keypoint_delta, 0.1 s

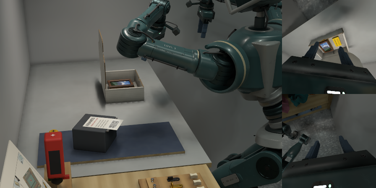R 291 543 2136, -13 99 8, -10 -9 99, 64. L 25 528 1726, -22 97 13, -50 0 -87, 64. Base. Camera 1505, 0 38 93, 100 1 0

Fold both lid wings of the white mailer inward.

R500500500 L500500500 B505489544
